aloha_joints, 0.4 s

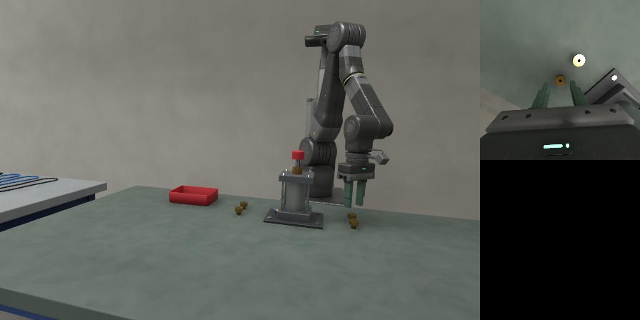R joints -32 25 114 0 41 -13, 377 124 60, 1 0 -100, 71 -70 0, 40. Torso joints 446. Base. Camera 1302 32 300, -95 -28 -14, -28 96 3
[-0.566, 0.431, 1.995, -0.003, 0.710, -0.227, 0.36, 0.446, 0.000, 0.000, 0.000]

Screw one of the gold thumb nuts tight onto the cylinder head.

[-0.567, 0.488, 2.016, -0.004, 0.632, -0.226, 0.36, 0.446, 0.000, 0.000, 0.000]
